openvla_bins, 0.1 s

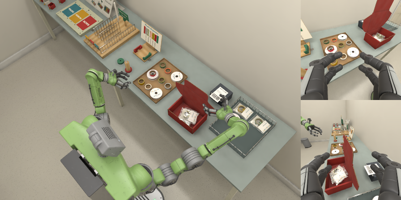R 379 16 1677, -41 -53 74, 87 -47 14, 104, tips 19 -60 147, 18 60 147, -18 60 147, -18 -60 147. L -161 -134 1942, 87 10 49, 21 82 -53, 42, tips 18 29 147, 18 -29 146, -18 -29 146, -18 29 146. Base. Camera 1789, -9 -52 -85

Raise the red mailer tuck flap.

130 129 128 128 128 126 179 128 129 128 128 125 128 128 125 128 128 131 128 145 126 121 129 137 134 84 128 128 128 128 128 128 128 128 128 128 128 128 128 128 128
